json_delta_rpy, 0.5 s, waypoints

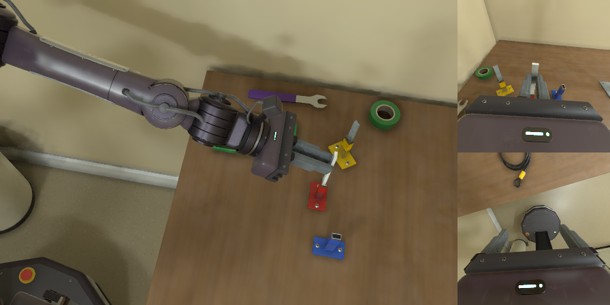R 370 63 220, 0 0 -100, 0 -100 0, 110. L 624 489 147, 91 16 -37, 17 -99 0, 11. Camera 596 106 850, -16 43 -89, 94 35 0

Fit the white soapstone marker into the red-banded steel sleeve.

{"right": {"position": {"x": 0.3, "y": 0.0, "z": -0.1}}, "left": {"position": {"x": 0.4, "y": 0.3, "z": -40.8}, "grip": 0.00}}
